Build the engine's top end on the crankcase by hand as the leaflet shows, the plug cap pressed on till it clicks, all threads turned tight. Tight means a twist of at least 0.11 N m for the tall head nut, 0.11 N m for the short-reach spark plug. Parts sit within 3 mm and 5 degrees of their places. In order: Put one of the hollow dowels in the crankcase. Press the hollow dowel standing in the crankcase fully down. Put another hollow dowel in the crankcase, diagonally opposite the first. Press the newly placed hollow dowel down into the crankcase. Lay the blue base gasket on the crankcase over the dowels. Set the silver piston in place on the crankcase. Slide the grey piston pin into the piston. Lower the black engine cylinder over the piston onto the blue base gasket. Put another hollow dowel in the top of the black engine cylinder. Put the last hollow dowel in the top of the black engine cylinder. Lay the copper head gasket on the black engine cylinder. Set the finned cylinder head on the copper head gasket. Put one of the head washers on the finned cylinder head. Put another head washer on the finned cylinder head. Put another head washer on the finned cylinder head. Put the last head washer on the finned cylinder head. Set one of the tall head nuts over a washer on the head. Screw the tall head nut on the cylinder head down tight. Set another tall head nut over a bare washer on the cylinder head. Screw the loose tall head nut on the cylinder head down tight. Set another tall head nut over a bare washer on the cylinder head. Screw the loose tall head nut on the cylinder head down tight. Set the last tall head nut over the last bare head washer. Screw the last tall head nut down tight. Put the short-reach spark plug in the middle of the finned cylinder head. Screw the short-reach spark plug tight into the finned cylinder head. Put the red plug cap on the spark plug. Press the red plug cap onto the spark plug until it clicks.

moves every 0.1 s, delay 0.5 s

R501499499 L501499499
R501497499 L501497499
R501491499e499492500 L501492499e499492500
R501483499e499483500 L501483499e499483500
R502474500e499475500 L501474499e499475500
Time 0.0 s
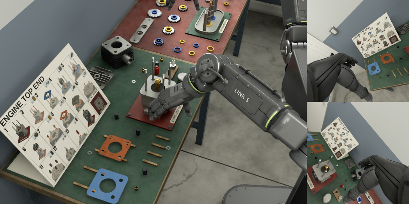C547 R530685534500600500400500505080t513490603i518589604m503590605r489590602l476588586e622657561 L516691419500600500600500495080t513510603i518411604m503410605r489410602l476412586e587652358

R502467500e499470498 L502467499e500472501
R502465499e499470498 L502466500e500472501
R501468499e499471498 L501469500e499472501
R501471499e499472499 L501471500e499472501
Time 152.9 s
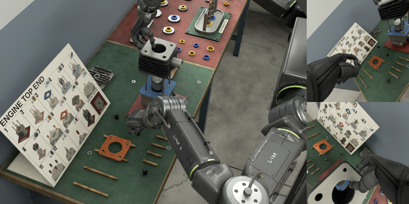C547 R499711514543588482415547525028t514519605i520558604m502561606r489559603l477554592e572653543 L496718423500600500580500440000t528435579i524408602m505466554r492468549l482468546e550673341

R502495500499500498500t502542478i497477492m503481492r502491497l500499500
hold
R502495501498500497500
Ri498478493m501482493r500492498l500501500
hold
R502496500499500498500
R502496500499500498500
Rt505543478i498479493r501491497l500499500
R503496501498500497500e498500495
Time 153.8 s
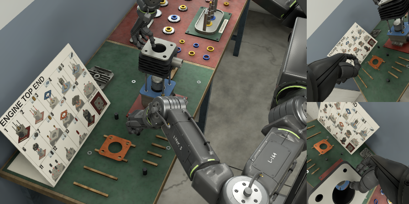C547 R499711514544588482415547524029t512518605i518557604m505562606r491558602l477554592e572653542 L497718423500600500580500440000t528435579i524408602m505466554r492468549l482468546e550673341

Re498498494
Ri499479494r501493498
R502495500499500498500e499497493
hold
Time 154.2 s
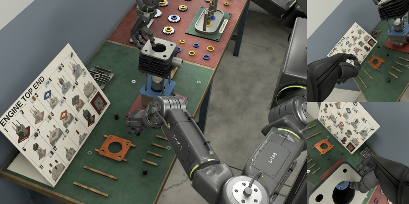C547 R499711514545587481416549524029t512518605i518558604m505562606r490558603l477555592e571654542 L497718423500600500580500440000t528435579i524408602m505466554r492468549l482468546e550673341

hold
Rt505540478i501477490m499483493r499496499l500501500
R497496503
Rt503518490i502481492m499488497l500498500
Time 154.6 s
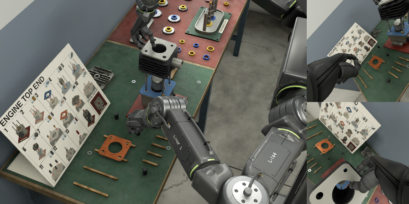C547 R500711514547586481417550523029t513518605i517558604m504562606r491558602l477554592e571653541 L497718423500600500580500440000t528435579i524408602m505466554r492468549l482468546e550673341

R503504501501500502500r500498500
Rt498483509i503505502m500506504r499502502
Rt498488508i503500502m500503504r499499502l500495500
Rt498490507i502499501m500501503r499498501l500495500
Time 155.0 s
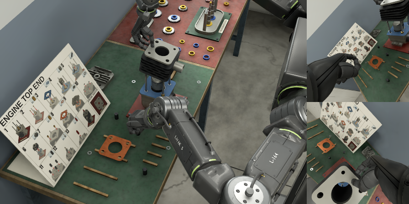C547 R500709514548585480418552523000t514542597i515550603m505553603r491552601l477554592e571652540 L497718422500600500580500440000t528435579i524408602m505466554r492468549l482468546e550673341

Rt500499503i501497501r500495500l500495500
Rt500503501i500495500m500496500r500495500l500496500
Rt500501501i500499501m500496500l501496500
Rt499489502i499512502m500492493r501494497l501497499
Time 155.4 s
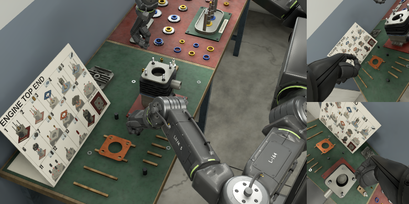C547 R500710514547586480417551523000t514544598i516550604m504545602r490551601l477552592e571652540 L497718423500600500580500440000t528435579i524408602m505466554r492468549l482468546e550673341

Rt500472502i498527502m501488477r502486484l506491493
Rt501465500i496535499m502492465r502485467l508485477
Rt501466497i496528496m501500468r501494461l505489465
Rt500478496i497516496r500502472l500499469
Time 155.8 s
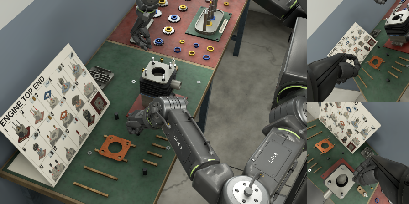C547 R499711514547586481417550524000t513535605i518548606m504546605r489547602l476546592e571652540 L497718423500600500580500440000t528435579i524408602m505466554r492468549l482468546e550673341

Rr500504488l499503482
Rm500501498
Rr500500499l500501498
R502500501t500502500i500495501r500500499
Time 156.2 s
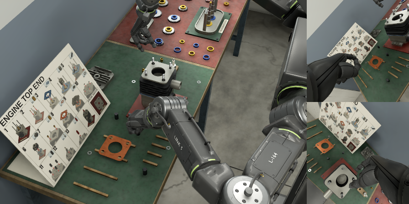C547 R500711514547586481417550524028t512512607i516573608m505532581r491532584l483534582e571652540 L497718423500600500580500440000t528435579i524408602m505466554r492468549l482468546e550673341

R501506507500498502500t500507501i500489501
R500516514501496504500t500512501i500485501
R499529525501494508500t500514500i500487500
R499541535502492511500t500512500i500488500
